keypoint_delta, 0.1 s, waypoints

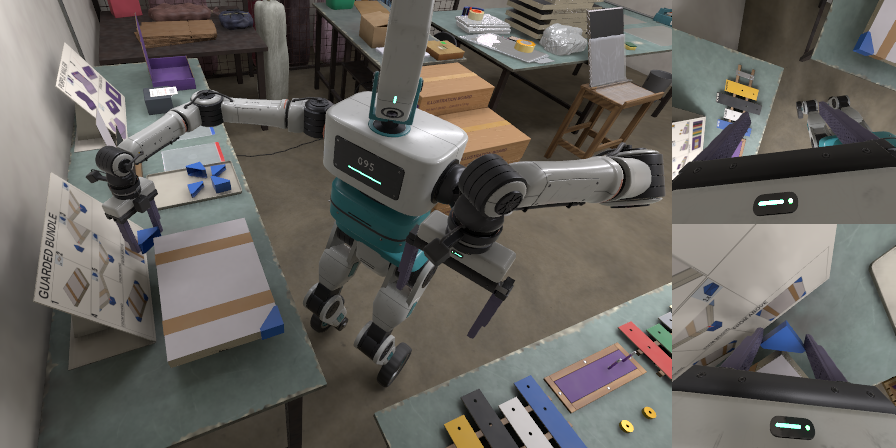R -477 805 725, 0 100 0, 38 0 93, 77. L 210 534 359, 0 100 0, -77 0 64, 128. Base. Camera 904, 5 70 71, 100 -7 0

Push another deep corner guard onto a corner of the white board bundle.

R507500498501500510493501491 L499500500 B500500500
